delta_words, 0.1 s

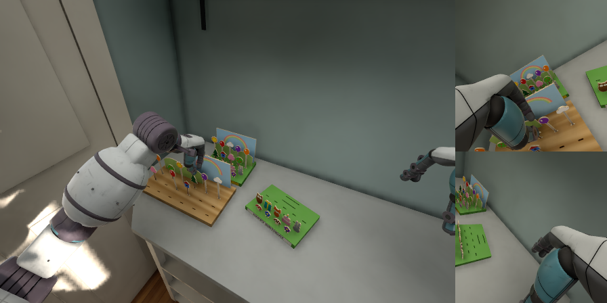R 444 362 306, 0 100 0, 13 0 99, 119, tips 21 -14 152, 30 130 154, 6 130 155. L -111 492 553, 2 100 6, -38 6 -92, 3, tips 21 -42 153, 24 -75 155, 8 -55 93. Base. Head 7 37. Camera 685, 0 61 79, 100 0 0

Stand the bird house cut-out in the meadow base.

R right 0 tipaway 0 L left 44 down 15 away 18 tipaway 3 ccw 2 tipright 1 open 1t500500500i500500499m500500500 B500500500
